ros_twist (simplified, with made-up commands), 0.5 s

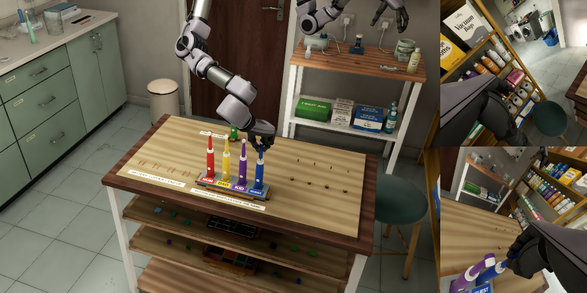R 442 -451 211, 7 9 -99, 30 95 10, 1, tips 15 37 123, 21 52 125, 5 54 125, -12 43 56, -28 40 51. L 520 278 461, 0 0 -100, -100 0 0, 96, tips 15 12 123, 26 -105 124, 5 -106 125, -16 -106 122, -40 -102 103. Base. Camera 1024 -1324 953, -54 61 -58, 75 66 0

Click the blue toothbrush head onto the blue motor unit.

right_twist: {linear: {x: -0.005, y: 0.003, z: -0.023}, angular: {x: 0.00, y: 0.00, z: 0.00}}
right_gripper: {position: 0.000}
right_thumb: {thumb_x: 0.000, thumb_y: 0.000, thumb_z: 0.000}
right_index: {index_x: 0.000, index_y: 0.000, index_z: 0.000}
right_middle: {middle_x: 0.000, middle_y: 0.000, middle_z: 0.000}
right_ring: {ring_x: 0.000, ring_y: 0.000, ring_z: 0.000}
right_little: {little_x: 0.000, little_y: 0.000, little_z: 0.000}
left_twist: {linear: {x: 0.000, y: 0.000, z: 0.000}, angular: {x: 0.00, y: 0.00, z: 0.00}}
left_gripper: {position: 0.096}
left_thumb: {thumb_x: 0.000, thumb_y: 0.000, thumb_z: 0.000}
left_index: {index_x: 0.000, index_y: 0.000, index_z: 0.000}
left_middle: {middle_x: 0.000, middle_y: 0.000, middle_z: 0.000}
left_ring: {ring_x: 0.000, ring_y: 0.000, ring_z: 0.000}
left_little: {little_x: 0.000, little_y: 0.000, little_z: 0.000}
cmd_vel: {linear: {x: 0.000, y: 0.000}, angular: {z: 0.000}}
